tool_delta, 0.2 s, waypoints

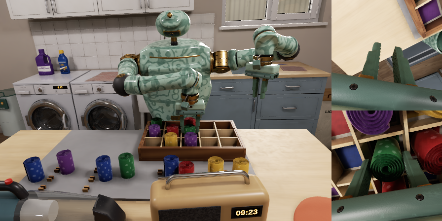R 80 421 840, 0 100 0, -100 0 6, 48. L 351 291 856, -1 100 0, -66 0 75, 20. Base. Camera 504, -2 37 93, 100 4 0

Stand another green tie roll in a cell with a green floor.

R499500500500500500516 L500500500 B500500500
